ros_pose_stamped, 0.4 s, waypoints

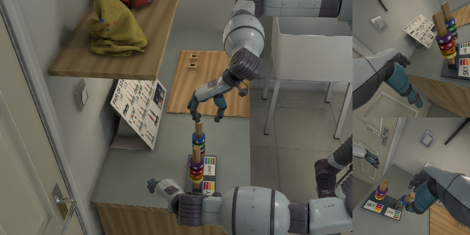R 651 217 308, 1 1 -100, 100 -5 1, 46, tips 21 25 153, 34 92 154, 9 91 155. L 765 485 146, 17 -18 -97, -67 70 -25, 119, tips 22 14 152, 30 -130 154, 6 -130 154. Base. Camera 601 1229 1225, 12 -73 -67, -99 -12 -4
right_pose: {position: {x: 0.6505, y: 0.2174, z: 0.3078}, orientation: {x: 0.725, y: 0.688, z: 0.006, w: 0.001}}
right_gripper: {position: 0.0461}
right_thumb: {thumb_x: 0.0211, thumb_y: 0.0248, thumb_z: 0.1527}
right_index: {index_x: 0.0336, index_y: 0.0916, index_z: 0.1544}
right_middle: {middle_x: 0.0090, middle_y: 0.0911, middle_z: 0.1545}
left_pose: {position: {x: 0.7649, y: 0.4848, z: 0.1458}, orientation: {x: -0.367, y: 0.921, z: -0.119, w: 0.047}}
left_gripper: {position: 0.1190}
left_thumb: {thumb_x: 0.0216, thumb_y: 0.0136, thumb_z: 0.1519}
left_index: {index_x: 0.0299, index_y: -0.1296, index_z: 0.1536}
left_middle: {middle_x: 0.0058, middle_y: -0.1302, middle_z: 0.1545}
base: {forward: 0.0000, left: 0.0000, turn_left: 0.000}

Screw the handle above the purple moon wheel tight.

right_pose: {position: {x: 0.6330, y: 0.1595, z: 0.3174}, orientation: {x: 0.726, y: 0.688, z: -0.001, w: 0.000}}
right_gripper: {position: 0.0462}
right_thumb: {thumb_x: 0.0211, thumb_y: 0.0243, thumb_z: 0.1527}
right_index: {index_x: 0.0337, index_y: 0.0917, index_z: 0.1543}
right_middle: {middle_x: 0.0089, middle_y: 0.0909, middle_z: 0.1545}
left_pose: {position: {x: 0.7648, y: 0.4856, z: 0.1453}, orientation: {x: -0.368, y: 0.921, z: -0.119, w: 0.047}}
left_middle: {middle_x: 0.0058, middle_y: -0.1301, middle_z: 0.1545}
base: {forward: -0.0001, left: 0.0002, turn_left: 0.000}
